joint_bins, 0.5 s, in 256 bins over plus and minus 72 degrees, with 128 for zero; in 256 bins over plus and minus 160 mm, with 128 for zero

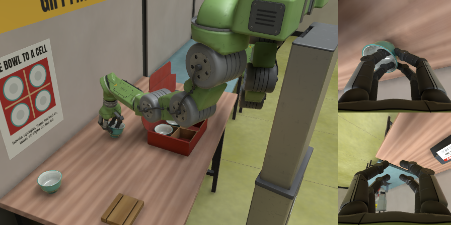R joints 66 -19 47 102 145 130 24, 297 -561 218, 36 -31 -88, 66 75 1, 22, tips 19 -19 146, 18 19 146, -18 19 146, -18 -19 147. L joints -16 23 31 35 29 -93 -62, 638 25 57, 19 -9 -98, 27 96 -3, 0, tips 19 5 145, 18 -9 146, -18 -7 146, -18 6 145. Torso joints 777. Base. Camera -201 848 830, 46 -73 -51, -83 -55 3

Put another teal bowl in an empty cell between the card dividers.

130 128 128 128 128 128 127 45 128 128 128 128 128 128 128 128 128 128 128 128 137 98 159 147 140 101 138 0 128 129 128 128 128 128 128 128 128 128 128 129 128 128 128 128
